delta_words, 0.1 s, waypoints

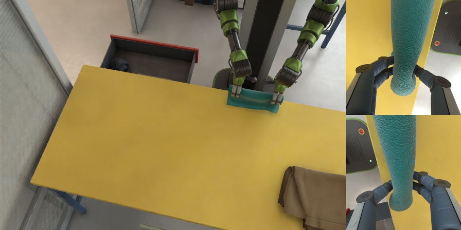R 274 1452 906, -5 98 -21, -23 -21 -95, 16, tips 0 -16 144, 12 17 146, -12 16 146. L 467 1452 860, -5 98 -21, 22 21 95, 18, tips 0 17 144, 12 -18 146, -12 -17 146. Base. Camera 2328, -3 88 47, 100 3 0

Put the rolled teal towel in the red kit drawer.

R right 4 up 15 away 16 tipnear 1 tipleft 1 close 15t500501500i500498499m500498500 L right 4 up 15 away 16 tipnear 3 tipleft 1 close 15t500497499i500502500m500503499 B500500500
